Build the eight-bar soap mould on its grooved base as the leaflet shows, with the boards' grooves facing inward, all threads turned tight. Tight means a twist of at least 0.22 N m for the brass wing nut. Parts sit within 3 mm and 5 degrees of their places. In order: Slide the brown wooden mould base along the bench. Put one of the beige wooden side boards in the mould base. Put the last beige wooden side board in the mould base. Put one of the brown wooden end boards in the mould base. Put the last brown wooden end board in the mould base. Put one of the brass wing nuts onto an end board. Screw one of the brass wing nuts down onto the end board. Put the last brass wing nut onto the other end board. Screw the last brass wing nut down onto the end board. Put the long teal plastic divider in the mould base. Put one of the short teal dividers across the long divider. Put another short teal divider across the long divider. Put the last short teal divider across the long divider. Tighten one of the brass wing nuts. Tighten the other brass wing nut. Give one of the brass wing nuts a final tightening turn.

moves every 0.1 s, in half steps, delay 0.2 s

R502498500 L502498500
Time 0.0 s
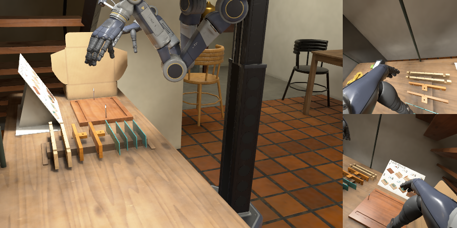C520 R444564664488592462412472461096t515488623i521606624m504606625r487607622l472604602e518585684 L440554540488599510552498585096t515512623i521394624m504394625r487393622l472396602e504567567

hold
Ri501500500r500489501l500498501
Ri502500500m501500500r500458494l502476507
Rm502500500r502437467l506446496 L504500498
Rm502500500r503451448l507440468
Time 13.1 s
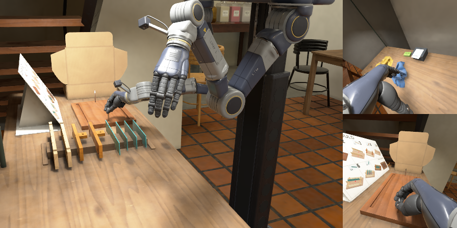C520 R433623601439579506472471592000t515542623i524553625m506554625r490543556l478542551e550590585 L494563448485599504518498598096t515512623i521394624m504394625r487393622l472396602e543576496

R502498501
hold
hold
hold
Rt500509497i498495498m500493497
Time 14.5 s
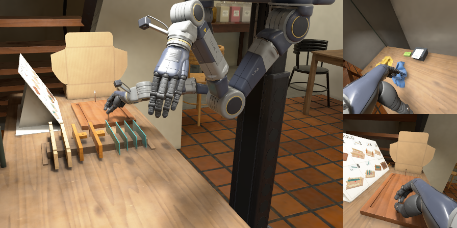C520 R433623601439579506472471592009t515536624i524559626m505560625r490543557l478542551e550590586 L494563448485599504518498598096t515512623i521394624m504394625r487393622l472396602e543576496

Rr500500502l500500503
R504486497r500500502l500500502
R504464493m500501500
R497448480502492501500r500500502
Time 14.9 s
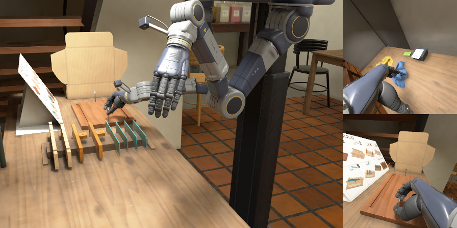C520 R433623601439579506472471592019t515530624i523564626m506564625r490540562l478540556e550590586 L494563448485599504518498598096t515512623i521394624m504394625r487393622l472396602e543576496

R485440465506480501500r500500502l501500501
R470454445510466498500r500500502
R459478428514456499500
R456494417517450498500r500500501l500499501e465514531
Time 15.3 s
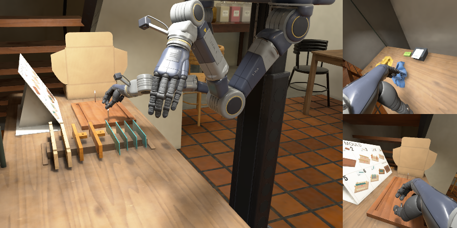C520 R432613596438579503466469589020t515530624i523564626m506565625r490540564l478540558e550591587 L494563448485599504518498598096t515512623i521394624m504394625r487393622l472396602e543576496

R455498415518448496500
R455496419517448493500
R455494419516448491500
R456496422518450487500
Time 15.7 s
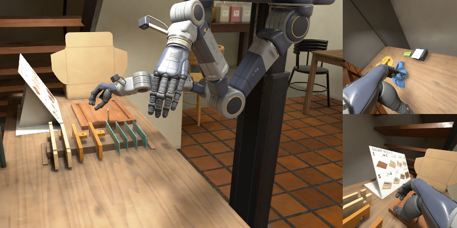C520 R422611579441581492437461567020t515530624i523564626m506565625r490540566l479539559e542594595 L494563448485599504518498598096t515512623i521394624m504394625r487393622l472396602e543576496

R457496425518452483500
R457496427520452479500
R457496427521454477500
R459494428520456475500e356444523
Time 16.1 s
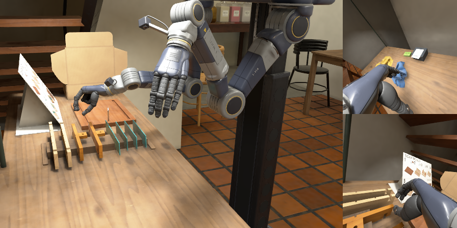C520 R412610561455588483414462533020t515529624i523564626m506565625r490540566l478539560e518595610 L494563448485599504518498598096t515512623i521394624m504394625r487393622l472396602e543576496

R461492429520456475500e364432504
R462494432521458473500e377426484
R462494432521458473500e387420465
R466500436519462476500
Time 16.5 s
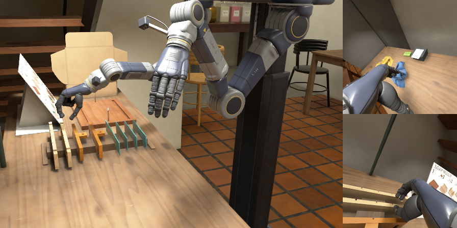C520 R404610545477596487403476496020t515529624i523564626m506565625r490540566l478539560e488583616 L494563448485599504518498598096t515512623i521394624m504394625r487393622l472396602e543576497

R473510449515470481500
R484524466508480489500
R494532486503492495500
R501526498
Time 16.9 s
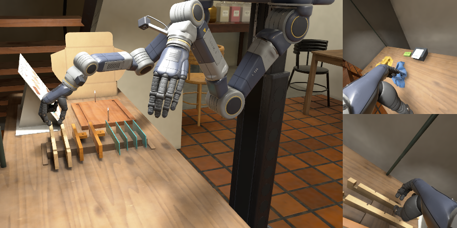C520 R397612532497600499406497466020t515529624i523564626m506565625r490540566l478539560e468568607 L494563448485599504518498598096t515512623i521394624m504394625r487393622l472396602e543576497

hold
R502500501
hold
hold
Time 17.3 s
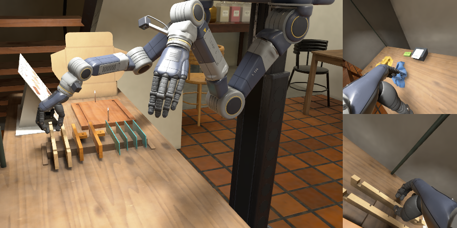C520 R396617530500600500407500463020t515529624i523564626m506565625r490540566l478539560e468568604 L494563448485599504518498598096t515512623i521394624m504394625r487393622l472396602e543576496

hold
hold
R503500499
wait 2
R503498499
R503506499500498500500
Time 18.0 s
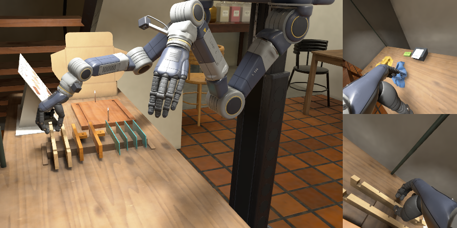C520 R396617530500600500407500463020t515529624i523564626m506565625r490540566l478539560e468568604 L494563448485599504518498598096t515512623i521394624m504394625r487393622l472396602e543576496

R503512499
R503520499
R504522497
R503522499
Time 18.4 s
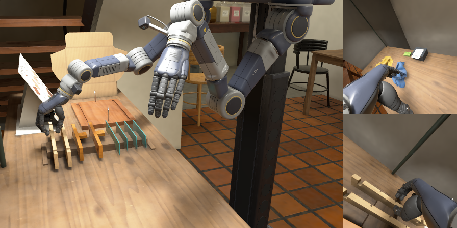C520 R396619530500600500407500462020t515529624i523564626m506565625r490540566l478539560e468568603 L494563448485599504518498598096t515512623i521394624m504394625r487393622l472396602e543576496

R502518501
R502514501
R503510499
R503504499
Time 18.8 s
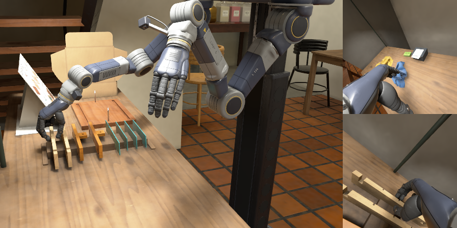C520 R396624530500600500407500462020t515529624i523564626m506565625r490540566l478539560e469570602 L494563448485599504518498598096t515512623i521394624m504394625r487393622l472396602e543576497

hold
hold
Rt500504501i500494500m500495500
hold
Rt500504500i500494500m500495500
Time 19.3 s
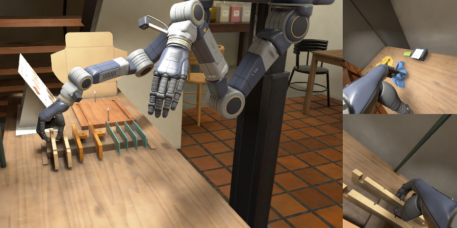C520 R396625530500600500407500462020t515530624i523564626m506565625r490540566l478539560e469570602 L494563448485599504518498598096t515512623i521394624m504394625r487393622l472396602e543576496

Rt500506500i500493500m500495500
Rt500506500i500498500m500495500
Rt500501500i500499499m500495500
Rt501513495i498491497m500495497r500500499l500500499
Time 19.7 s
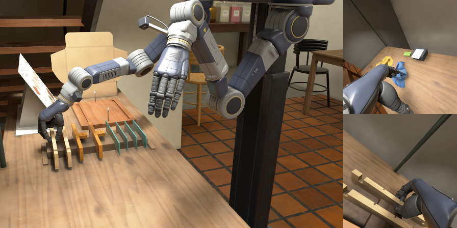C520 R396625530500600500407500462009t515533625i524557627m506558626r490540566l478539560e469570602 L494563448485599504518498598096t515512623i521394624m504394625r487393622l472396602e543576496

Rt503525489i497485494m499490494r500500497l501500497
Rt504535483i496481492m499486491
Rt504533484r500500497l501501497
Rt504532485r500500497
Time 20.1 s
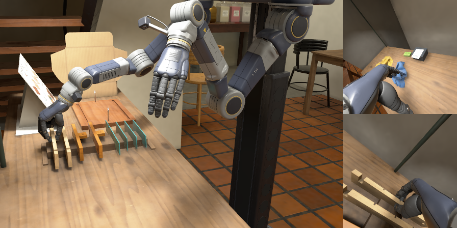C520 R396625530500600500407500462007t515535624i524556626m507557625r490540564l479539558e469570602 L494563448485599504518498598096t515512623i521394624m504394625r487393622l472396602e543576496

Rr500500497l500500498
Rr500500497l500500498
hold
Rr500501497l500501498
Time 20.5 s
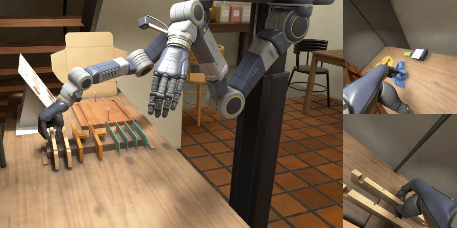C520 R396625530500600500407500462006t515535624i523556626m509556625r490540561l479540555e469570602 L494563448485599504518498598096t515512623i521394624m504394625r487393622l472396602e543576496

Rl502498501
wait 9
R502474501
R504446502501498503500e487484511
R510422510501494507500e491486529
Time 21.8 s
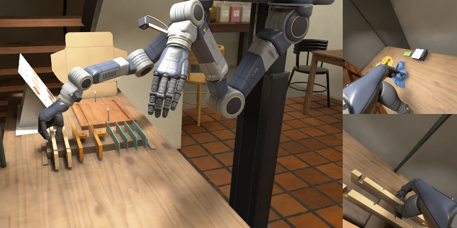C520 R396625530500600500407500462006t515535624i523556626m509556625r491541558l480538554e469570602 L494563448485599504518498598096t515512623i521394624m504394625r487393622l472396602e543576497

R521410525500490513500e502498547
R539416546497480526500
R555428566496470537500
R563436577495466543500e593548602
